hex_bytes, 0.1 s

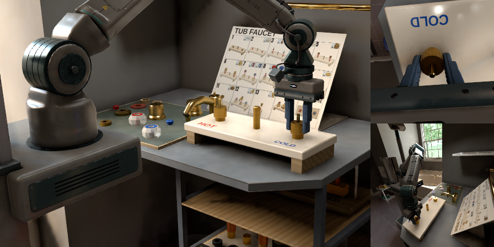R 261 406 1246, 0 100 0, -73 0 68, 35. Base. Camera 496, -1 30 95, 100 4 0

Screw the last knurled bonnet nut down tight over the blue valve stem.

800800800800800800985800800800
